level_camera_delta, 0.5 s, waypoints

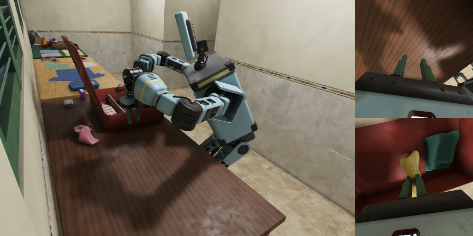R -244 530 1402, -12 98 19, -53 -22 82, 12. L -176 464 873, -1 100 -5, 61 5 79, 36. Base. Camera 654, 3 45 89, 100 -6 0

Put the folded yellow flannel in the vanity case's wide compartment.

R522540466502500502496 L500500500 B500500500
